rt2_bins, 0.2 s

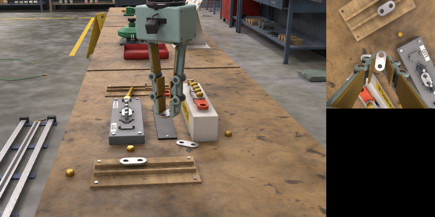R 873 -97 964, 2 -2 -100, -80 60 -2, 29. Camera 784 -1058 1303, 8 94 -34, 100 -8 0

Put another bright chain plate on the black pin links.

0 103 166 131 128 128 173 231
